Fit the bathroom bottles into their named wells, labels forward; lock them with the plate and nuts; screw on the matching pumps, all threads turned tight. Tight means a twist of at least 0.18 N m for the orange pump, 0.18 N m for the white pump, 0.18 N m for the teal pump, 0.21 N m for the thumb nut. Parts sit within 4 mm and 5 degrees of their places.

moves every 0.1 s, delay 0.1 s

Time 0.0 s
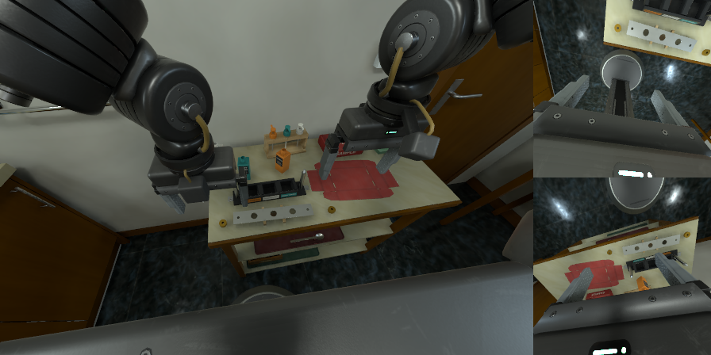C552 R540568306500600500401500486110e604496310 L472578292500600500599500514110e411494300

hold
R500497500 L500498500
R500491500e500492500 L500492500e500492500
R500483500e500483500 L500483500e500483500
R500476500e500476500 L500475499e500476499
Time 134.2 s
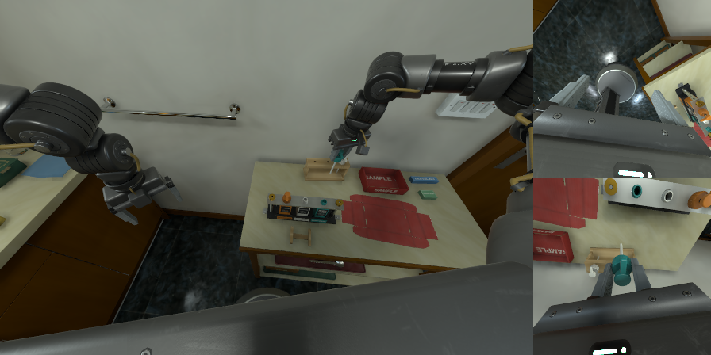C552 R561617362498599513403501475031e611530323 L422613309500600500581500559110e370519290

R480506441e500500500
R483510449e497503503
R489515467
R495517486
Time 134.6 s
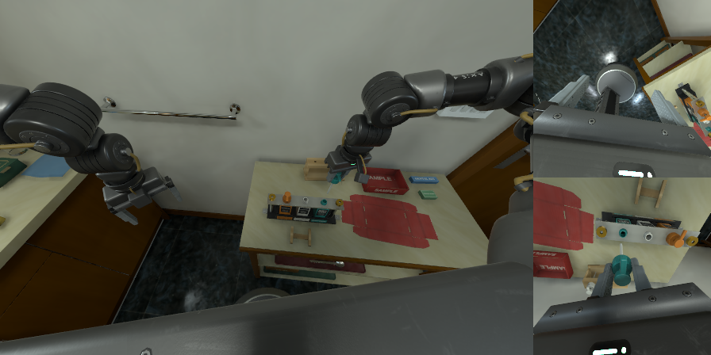C552 R555619340498599513403501476031e612530323 L422613309500600500581500559110e370519290

R499512498
R500506500
hold
hold
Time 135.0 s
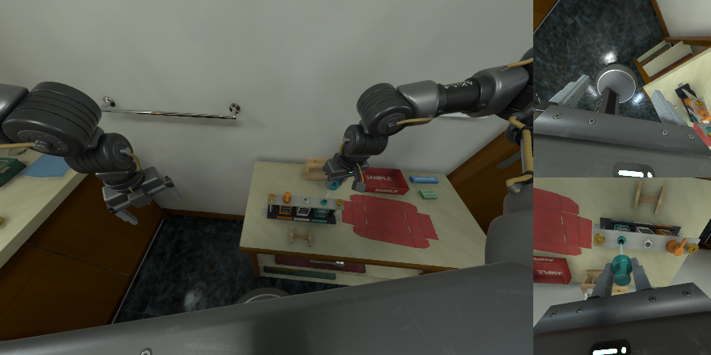C552 R554623338498599512403500476031e611532323 L422613309500600500581500559110e370519289

hold
R500500500500501500500
R500501501
R500506501
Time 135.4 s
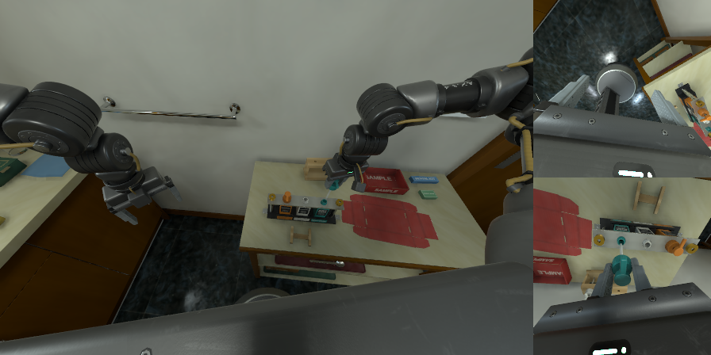C552 R554623338498599512403500477031e611533324 L422613309500600500581500559110e370519289

R499513500500500501500
R499526499
R500537500
R500542500
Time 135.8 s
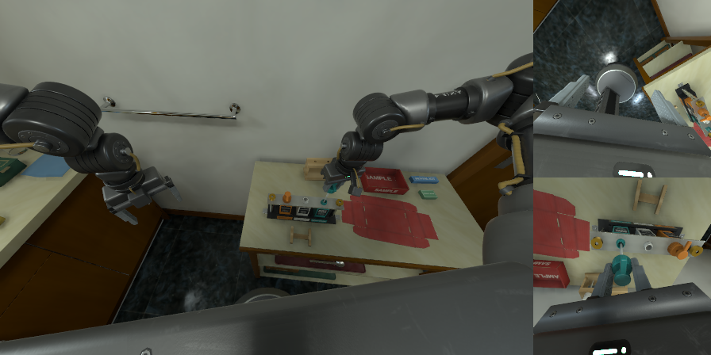C552 R554630338497599512403500477031e611536325 L422613309500600500581500559110e370519290

R500540500e496526505
R500531500
R501521500
R500512499
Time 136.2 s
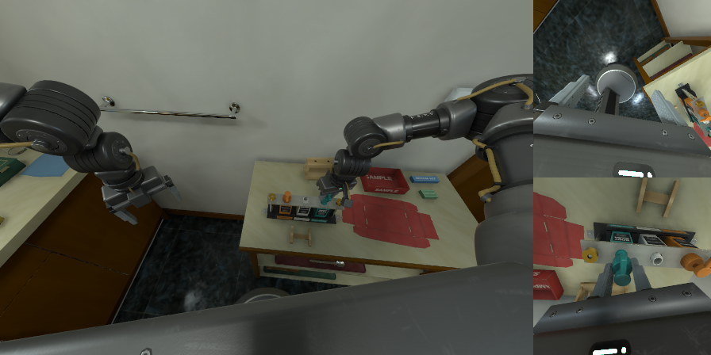C552 R554644339497599512403500477031e609546327 L422612309500600500581500559110e370518289

R500511499
R500509500
R500508500
R500505500
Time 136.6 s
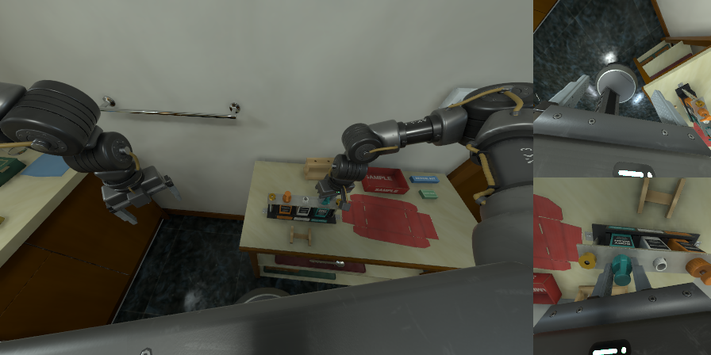C552 R554648339497599512403500477031e609550327 L422612309500600500581500559110e370518289

hold
hold
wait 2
R500500500
hold
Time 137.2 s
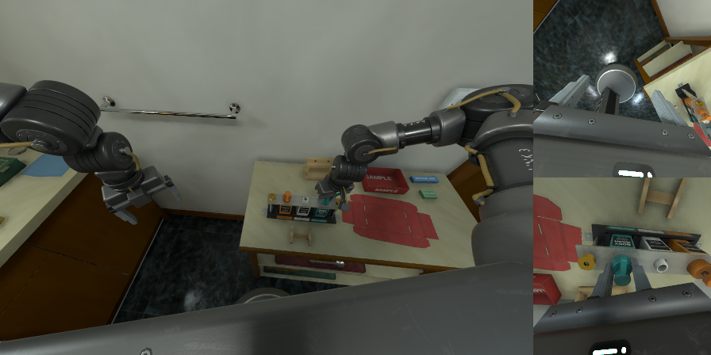C552 R554649339497599512403500477031e609551327 L422612309500600500581500559110e370519289

hold
hold
R500500500500500500513
hold
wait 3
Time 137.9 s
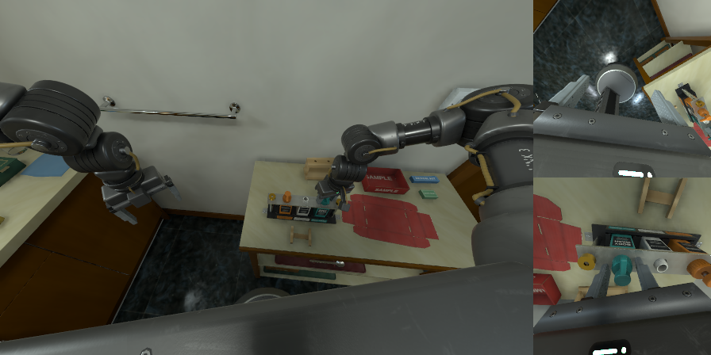C552 R554649339497599512403500477044e609551327 L422612309500600500581500559110e370518289

hold
R500496500500496500500
R500487500500488500500
R499477500499476500500
R499470499499464500500
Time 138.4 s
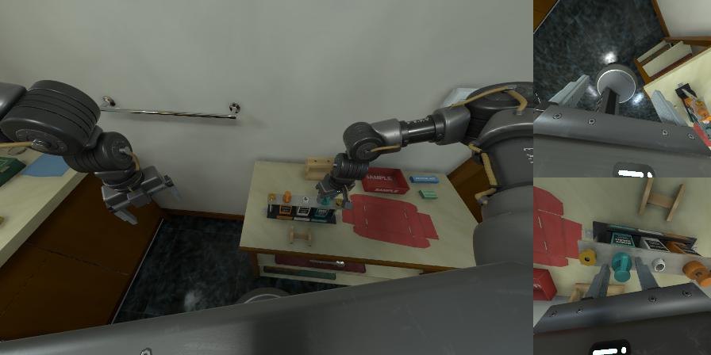C552 R554646339496599511406500467044e610550326 L422612309500600500581500559110e370518289

R500473499499453499500e509479493
R500483499499445499500e505486495
R500495499499439499500e501491498
R500500499499437499500e499496500
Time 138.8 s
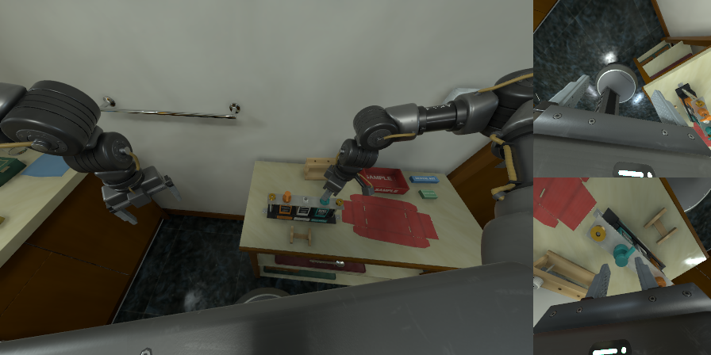C552 R553637339491599505445500416044e613542324 L422612309500600500581500559110e370518289

R500500500500436498500
R500500500500437498500
R500500500501437499500e488494506
R500500499501437499500
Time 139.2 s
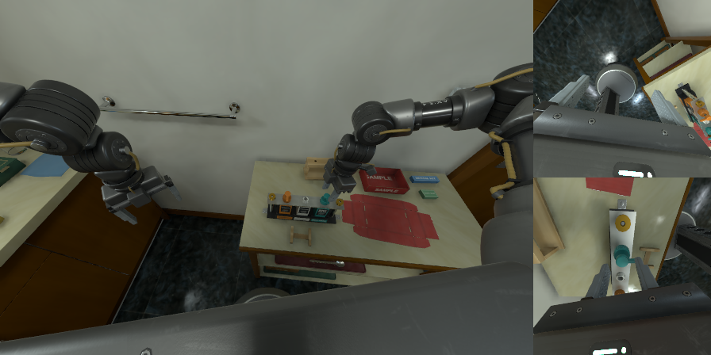C552 R554637338492600497528500404044e612541325 L422612309500600500581500559110e370518289

R501500499501436499500
R501500500501436499500
R500500500501436499500e487491506
R500500500502436500500
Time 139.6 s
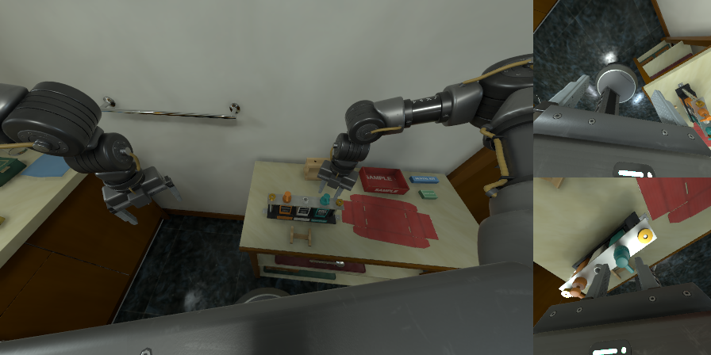C552 R554638338497600494591500459044e607539327 L422613309500600500581500559110e370519289

R500499500502437500500
R501499500502436500500e490491503
R500500500501436500500
R500500500501436501500e498501501
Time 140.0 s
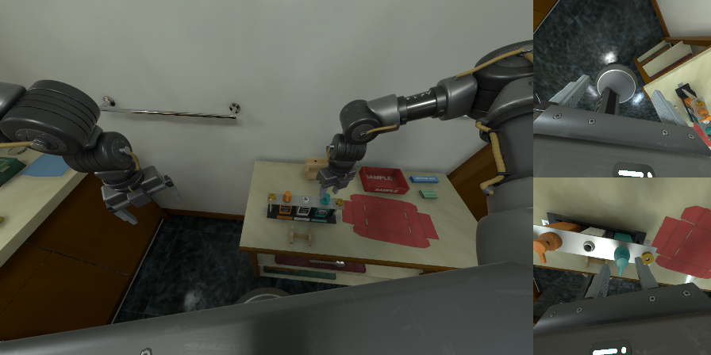C552 R554637338502600496590499543044e603535329 L422612309500600500581500559110e370518289

R500500501501436501500
R501500500501437501500
R501500500500437501500
R500500500500437502500
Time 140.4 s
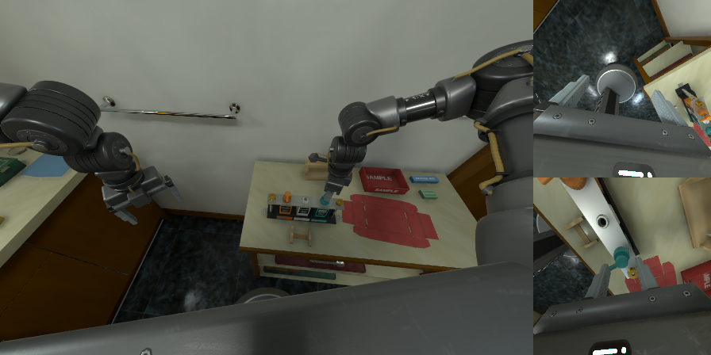C552 R554637338503600500526499597044e602535329 L422612309500600500581500559110e370519289

R499500500499436502500e508506497
R499500499499436501500
R500505500499443501500
R500516500500459501500
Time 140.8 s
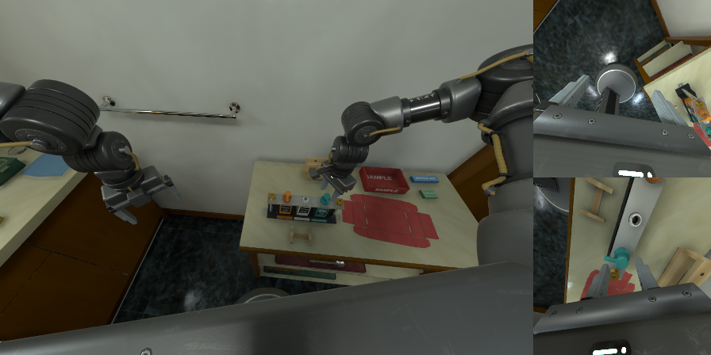C552 R554637338501600500444500583044e604536328 L422612309500600500581500559110e370518289

R500526500500475500500
R500530500500485500500
R500525500500491500474
R500515499
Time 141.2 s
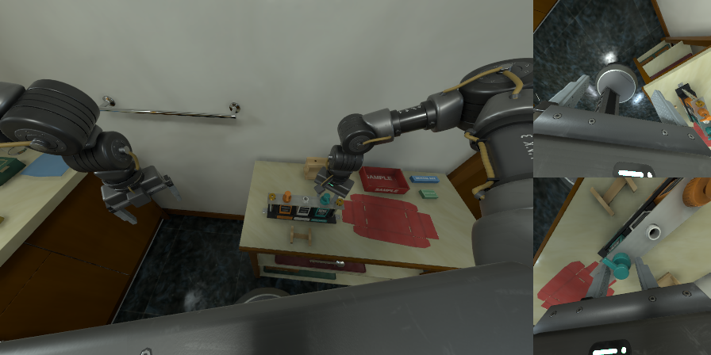C552 R554647338500600500419500559044e603542330 L422612309500600500581500559110e370518289

R500505500500499500500
R500499500
hold
hold
hold
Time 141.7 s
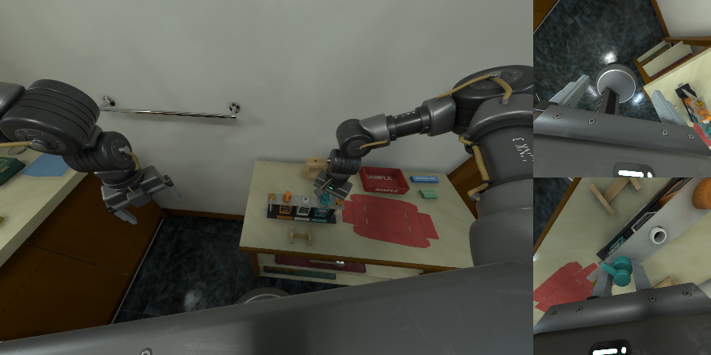C552 R554649338500600500418500558032e603545330 L422612309500600500581500559110e370518289

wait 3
R500498500
hold
hold
R500498500500510500500
R500498500500523500500
R500500499500541500500
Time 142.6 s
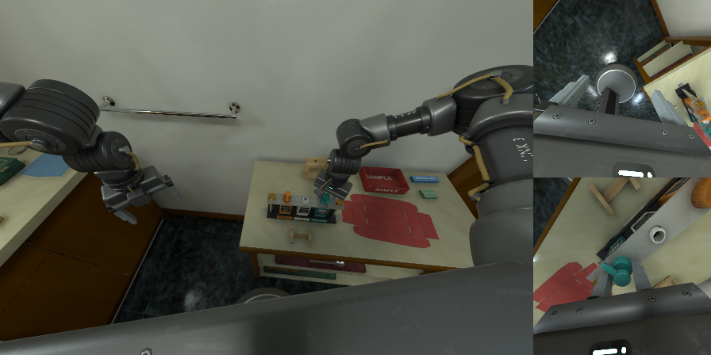C552 R554649338500600500421500561032e603545330 L422612309500600500581500559110e370518289

R500501499500553500500e503505499
R500500500500560500500
R500500500500563500500
R500500500500563500500e503504499
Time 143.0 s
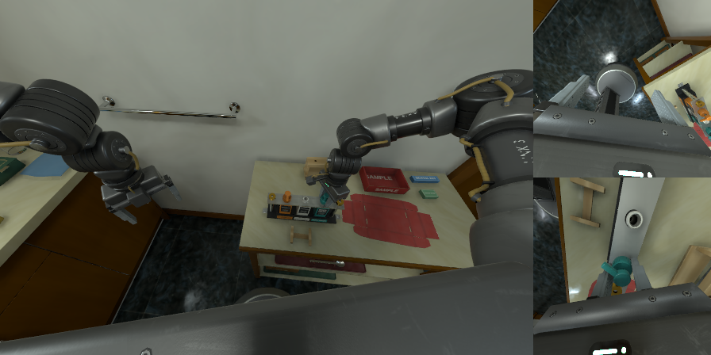C552 R554648338500600500474500597032e604546329 L422612309500600500581500559110e370518289

R500500500500563500500
R500500500500563500500
R500501499500563500500
R500500500500564500500e502504499 Le500501500
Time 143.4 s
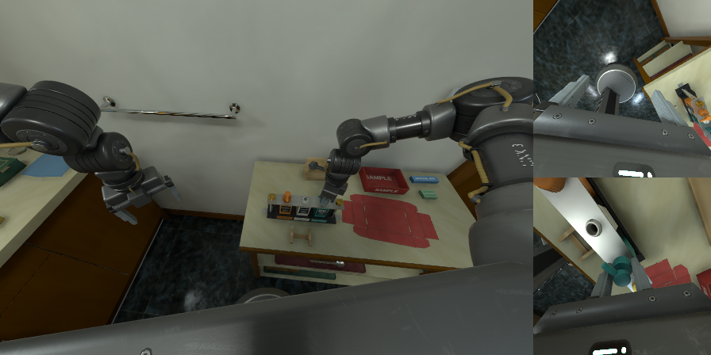C552 R554649338500600500556500583032e605549329 L422612309500600500581500559110e370519289

R500500500500563500500
R500499500500563500500
R500499500500563499500
R500499500500564500500e500504500
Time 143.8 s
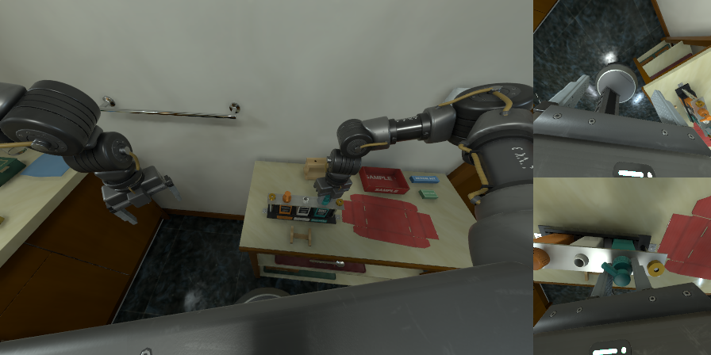C552 R554649338500600500599500512032e607551328 L422612309500600500581500559110e370519289

R500499500500563500500
R500499500500563500500
R500499500500564500500
R500499500500563500500e499504500
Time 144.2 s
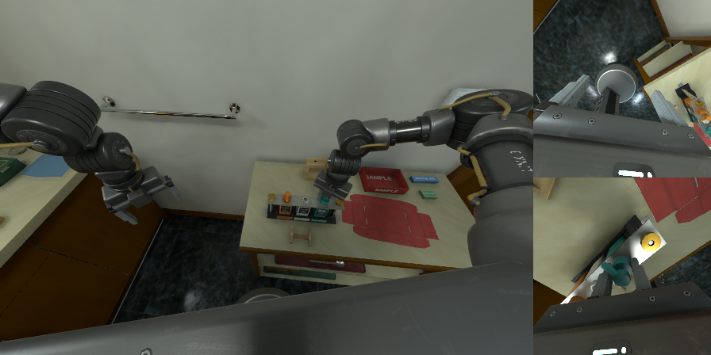C552 R554650338500600500574500433032e607554328 L422612309500600500581500559110e370519289

R500499500500564500500
R499498500500563500500
R499498500500563500500e500502500
R499498500500563500500e497494502
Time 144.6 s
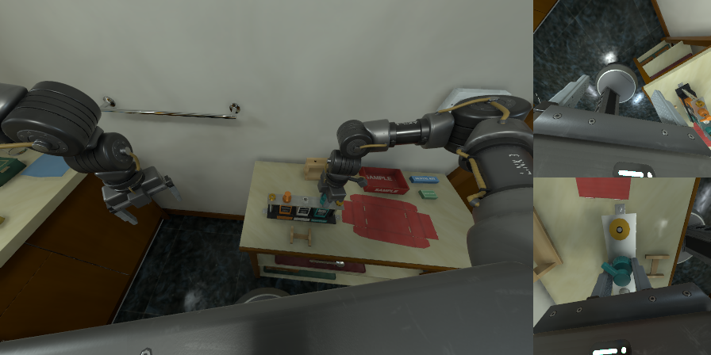C552 R554650338500600500497500400032e608556328 L422613309500600500581500559110e370519289

R500498500500563500500e497492502
R500498500500564500500
R500498500500561500500
R500498500500550500500
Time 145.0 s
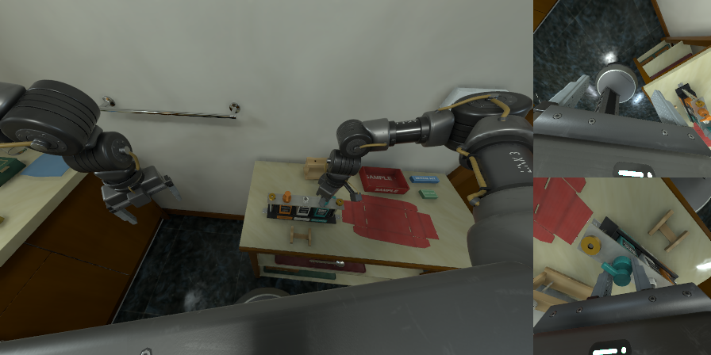C552 R554649338500600500423500436032e607555328 L422612309500600500581500559110e370519289

R500498500500536500500
R500498500500520500500
hold
hold
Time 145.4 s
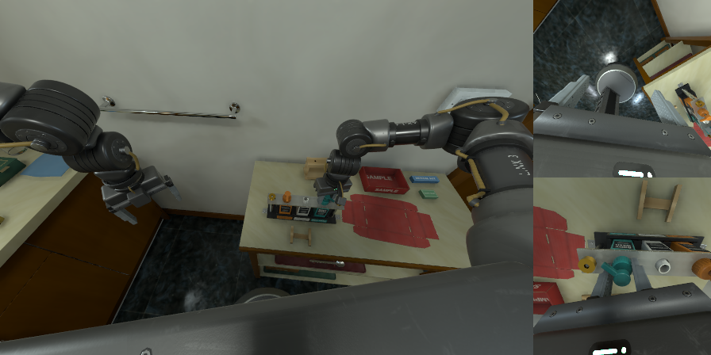C552 R554650338500600500401500484032e608557328 L422612309500600500581500559110e370519289

hold
R500500500
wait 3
R500500500500500500512
hold
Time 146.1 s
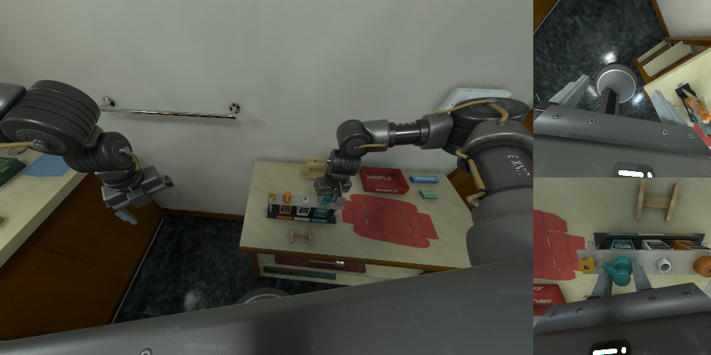C552 R554650338500600500401500485032e608557328 L422612309500600500581500559110e370519289

hold
hold
R500497499500495500500
R500490499500484500500e499489501
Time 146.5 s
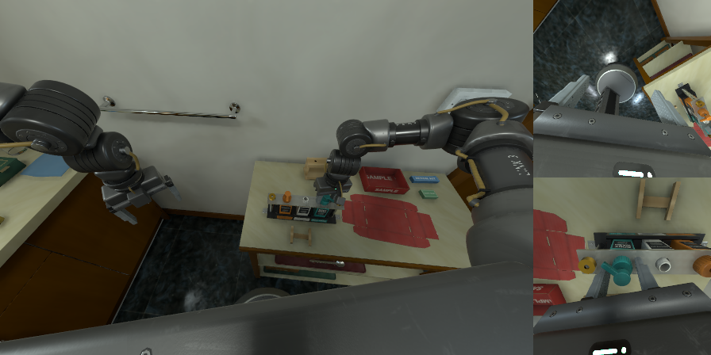C552 R554650338500600500401500485044e608557328 L422612309500600500581500559110e370519289

R500483500500469500500e499477502
R499477500500452500500e500472501
R500475500500440500500e501474499
R500477499500435500500e502478498
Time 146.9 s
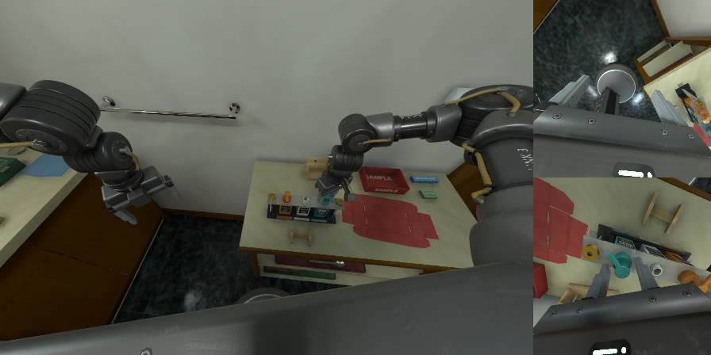C552 R554644338500600500414500449044e608550328 L422612309500600500581500559110e370518289

R500483500500435500500e500482499
R500492500500436500500
R500497500500437499500
R500500500500438499500
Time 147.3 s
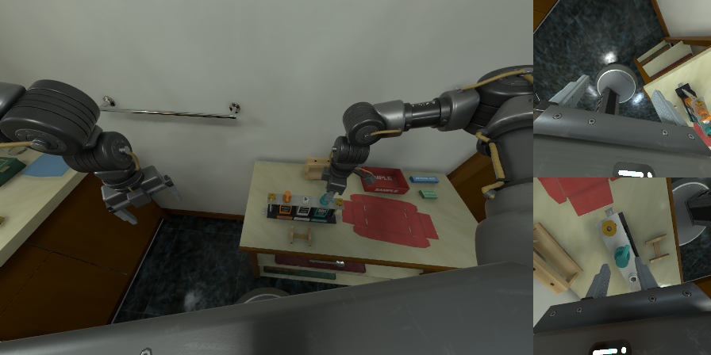C552 R554637338499600500483500401044e608543327 L422612309500600500581500559110e370519289

R500500500500439500500
R500500500500439500500e499495500
R500500499500439500500
R500500500500439500500
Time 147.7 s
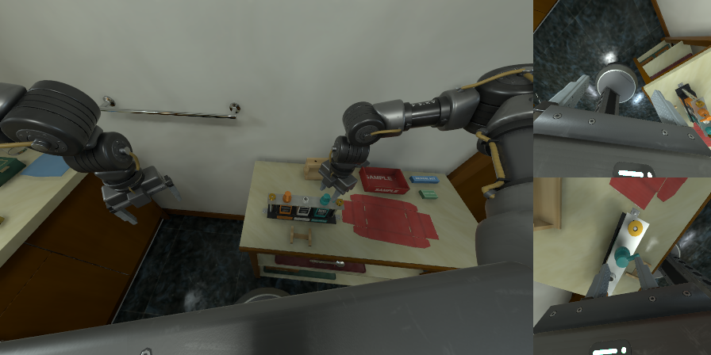C552 R554637338500600500562500421044e608542327 L422612309500600500581500559110e370519289

R500500500500439500500e499495500
R500500501500439500500
R500502500500438500500
R500508499500437500500
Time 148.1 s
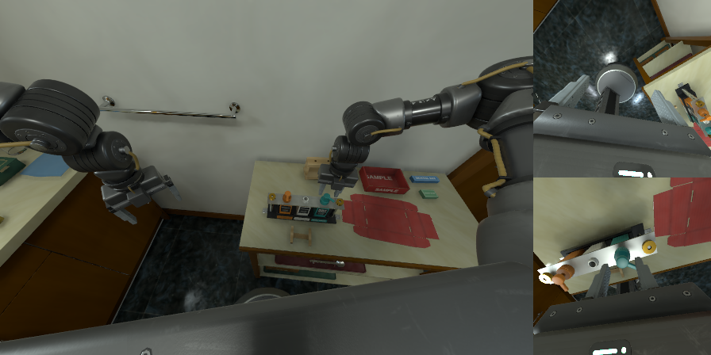C552 R554637338500600500600500493044e607540328 L422612309500600500581500559110e370518289

R500515499500435500500
R500522500500434500500
R500524500500438500500
R500522500500450500500
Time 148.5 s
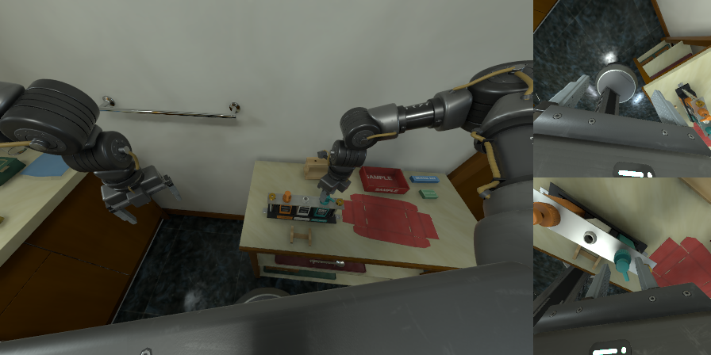C552 R554642338500600500570500572044e605543329 L422612309500600500581500559110e370518289

R500516500500465500474
R501508500500482500500
R500502500
hold
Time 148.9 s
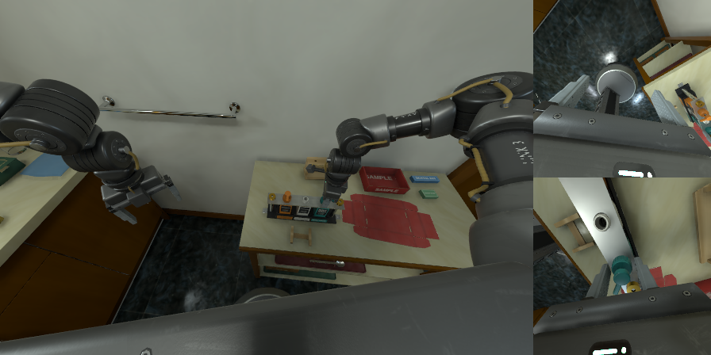C552 R554649338500600500525500597036e604547330 L422612309500600500581500559110e370518289

hold
hold
R500500500500504500500
R500500500500513500500
R500500500501527500500e500500500
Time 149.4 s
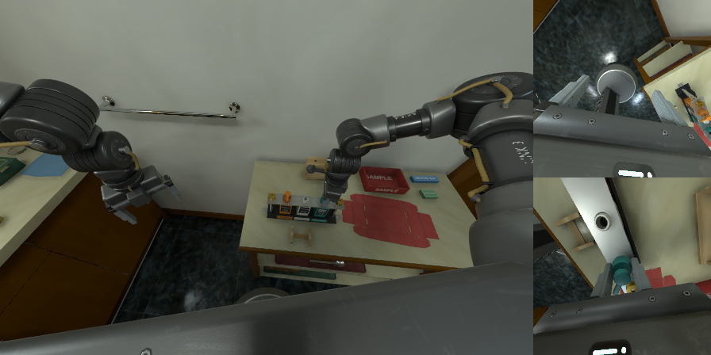C552 R554649338500600500526500597032e604547330 L422612309500600500581500559110e370518289

R500500500501545500500
R500500500500558500500
R500500500500565500500
R500500500501566500500e503505498 Le500501500
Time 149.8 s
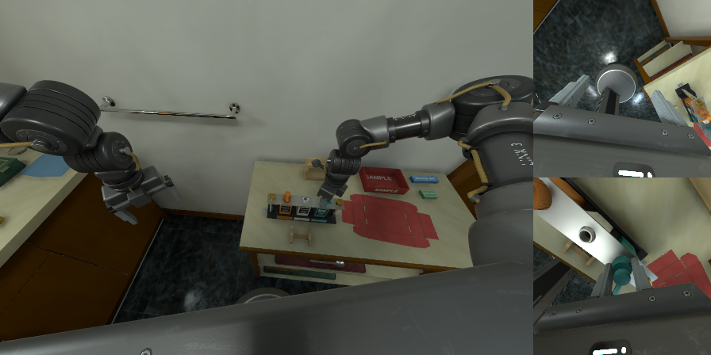C552 R554649338500600500571500570032e605549329 L422612309500600500581500559110e370519289

R500500500501566500500
R500500500500565500500
R500500500500566500500e503505499
R500500500500566500500
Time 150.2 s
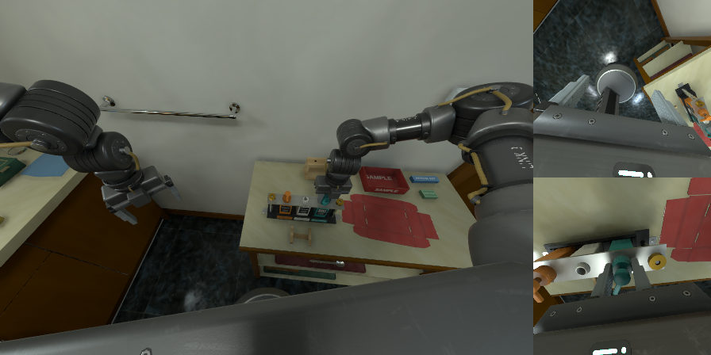C552 R554649338500600500599500489032e606551329 L422612309500600500581500559110e370519289

R500500500500566500500
R500500500500566500500
R500500500500566500500e502504499
R500500500500566500500
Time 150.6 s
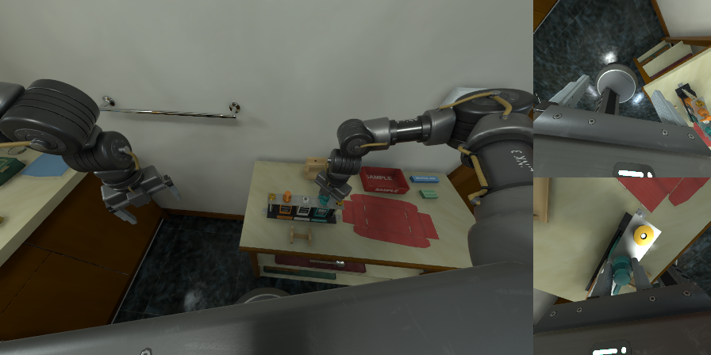C552 R554649338500600500553500415032e607553328 L422612309500600500581500559110e370519289

R500500500500566500500
R499500500500566500500
R499500500500566500500e499504500
R499500500500566500500e498499501
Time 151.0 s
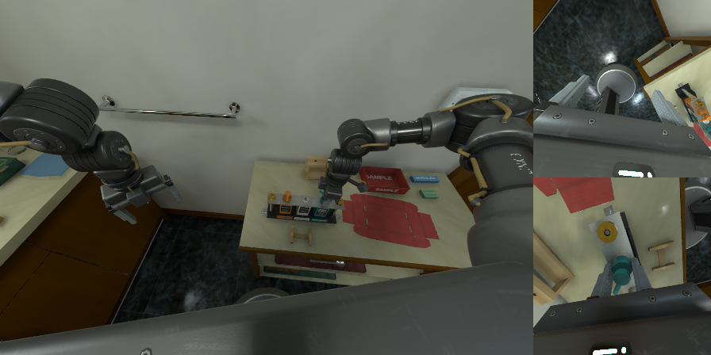C552 R554649338500600500467500405032e608556328 L422612309500600500581500559110e370518289

R500500500500566500500e497492502
R500500500500560500500
R500500500500546500500
R500500500500531500500
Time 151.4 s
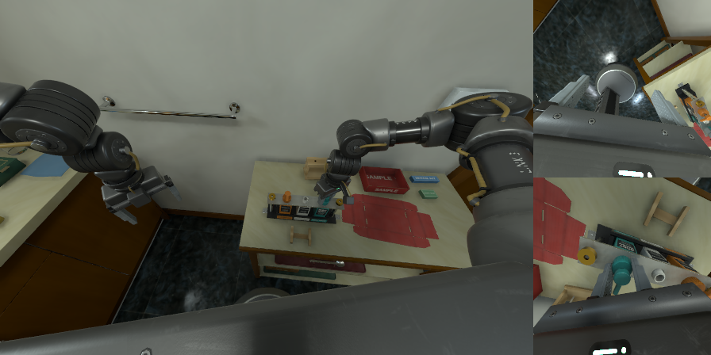C552 R554649338500600500407500464032e607555328 L422612309500600500581500559110e370519289

R500500500500515500500
hold
hold
hold
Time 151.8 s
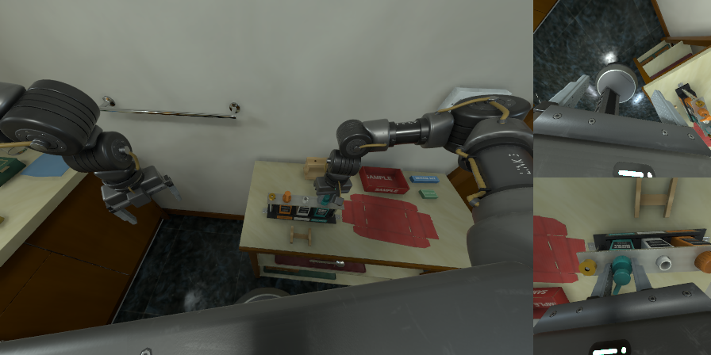C552 R554650338500600500400500491032e608556328 L422612309500600500581500559110e369519289

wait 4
R500501500500500500512
hold
hold
hold
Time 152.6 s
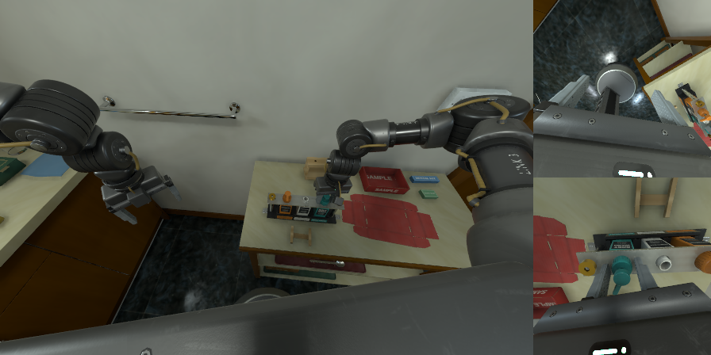C552 R554650338500600500400500491044e608556328 L422612309500600500581500559110e370519289

R500496500500499500500
R500486500500495500500
R500475500500491500500
R499469500500487500500e501470500
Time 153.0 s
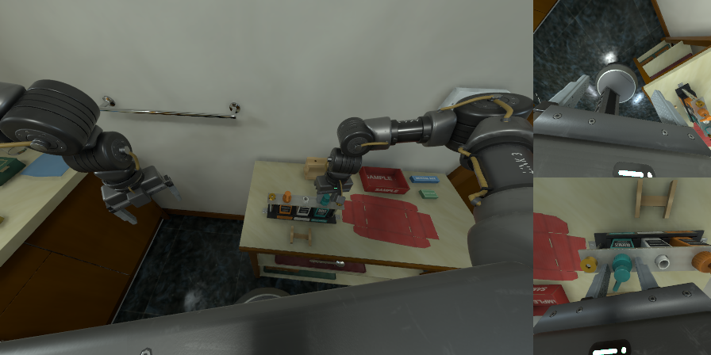C552 R554647338500600500401500487044e608555328 L422612309500600500581500559110e370519289

R500472500500478500500e497468500
R500483500500460500500e497475500
R500495499499445500500e499489500
R500500499499438500500e497494501
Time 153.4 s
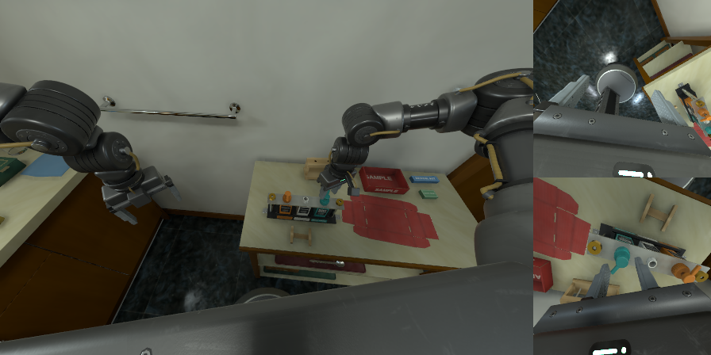C552 R554638338500600501414500450044e608544328 L422612309500600500581500559110e370519289

R500500500500437500500
R500500500500436500500
R500500500500437500500
R500499500500436500500e499495500
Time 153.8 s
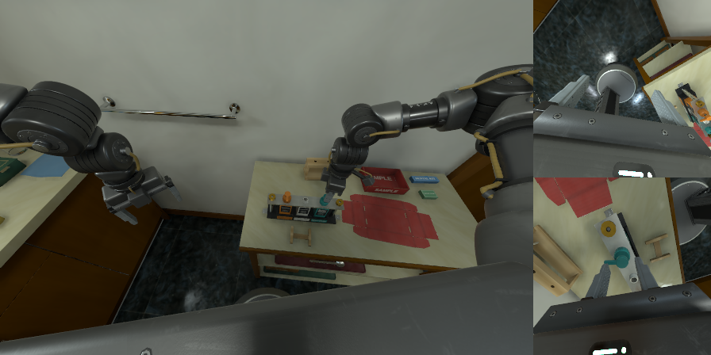C552 R554638338500600500481500402044e607543328 L422613309500600500581500559110e369519289

R500500500500436500500
R500500500500436500500
R500500500500437500500
R501500500500436500500
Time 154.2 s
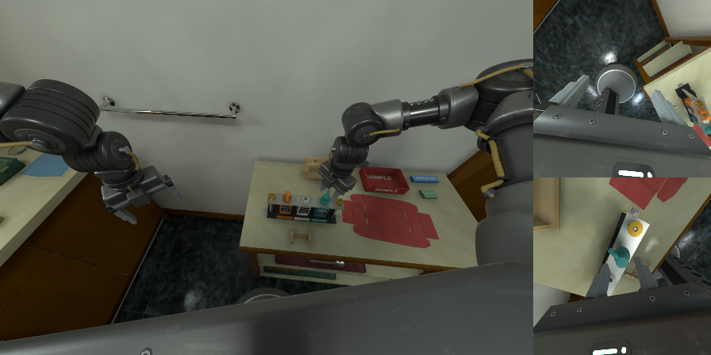C552 R554638338500600500563500422044e607541328 L422612309500600500581500559110e370519289

R500500500500437500500
R500499500500436500500
R500499500500436501500e498495500
R500500500500437501500
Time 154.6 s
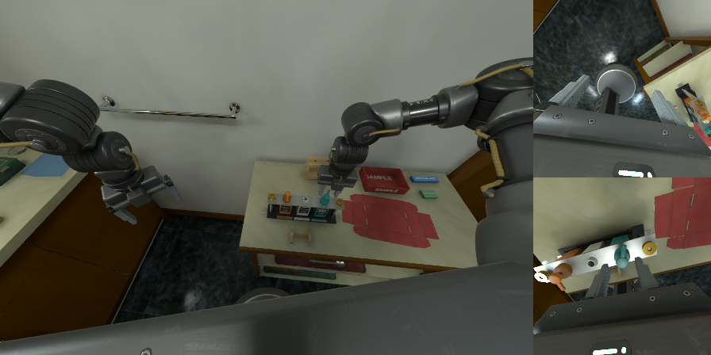C552 R554638338500600500600500497044e606541328 L422612309500600500581500559110e370519289

R500500500500436500500
R500500500500436500500
R500500500500436500500e496494501
R500500500500437500500
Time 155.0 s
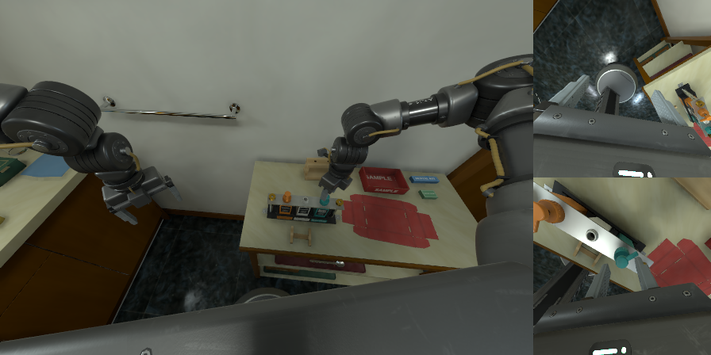C552 R554638338500600500567500574044e606540328 L422613309500600500581500559110e370519289

R500500500500437500500
R500500499500436501500
R501505499500438501500e498498500
R501516500500443500500e495507503
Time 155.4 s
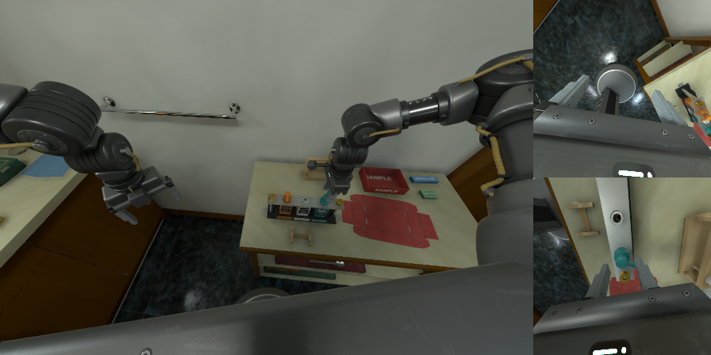C552 R554638338500600500488500599044e605538328 L422613309500600500581500559110e370519289

R500526500500451500500e494517505
R499530500500462500500e495523505
R500525500500474500474e498519503
R500514500500487500500e497512502
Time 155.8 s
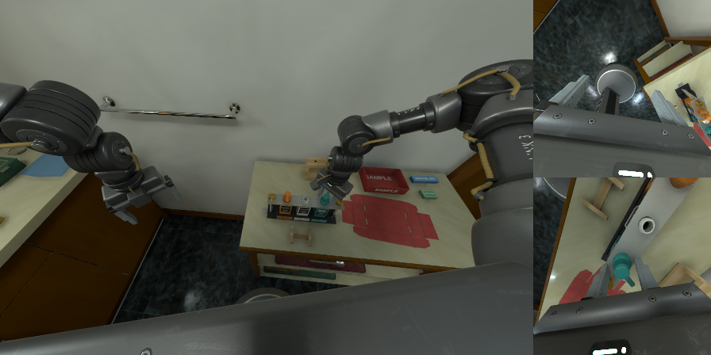C552 R554648338500600500432500574044e603542330 L422612309500600500581500559110e370519289

R500504500e501504500
Re500500500
R500499500500500500500
hold
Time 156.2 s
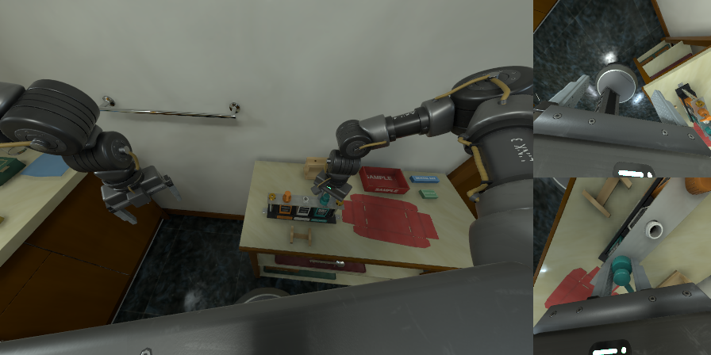C552 R554650338500600500428500569031e603545330 L422612309500600500581500559110e369519289

R500499500
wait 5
R500498499
hold
hold
R500498499500517500500
R500498499500535500500
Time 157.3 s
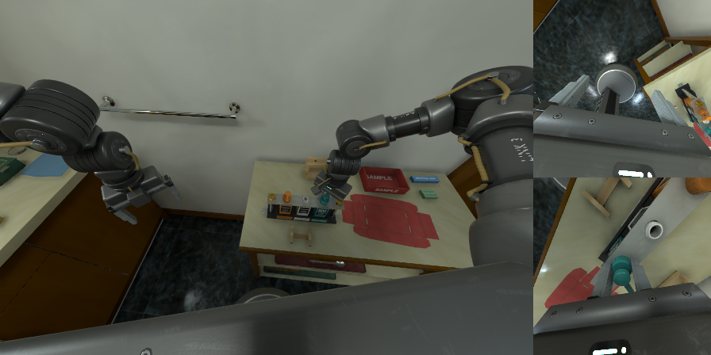C552 R554650338500600500428500569031e603545330 L422612309500600500581500559110e370519289

R500498500500550500500
R500499500500556500500e502504499
R500499500501559500500
R500499500501559500500
